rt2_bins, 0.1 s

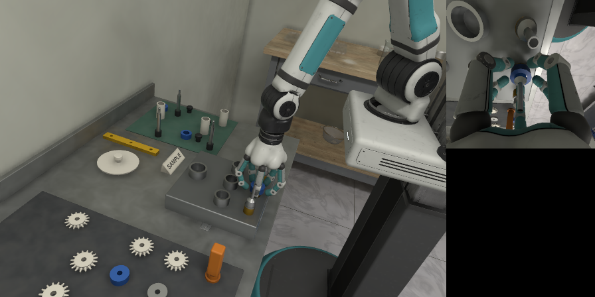R 350 208 82, 0 0 -100, -61 79 0, 48, tips 0 -32 146, 30 -10 146, 19 26 147, -19 25 146, -30 -9 146. Base. Camera 329 923 638, 15 -82 -54, -95 -27 15

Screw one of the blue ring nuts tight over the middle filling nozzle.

0 128 128 128 128 128 169 179 128 128 128 128 128 128 128 128 128 128 128 128 128 128 128 128 128 128
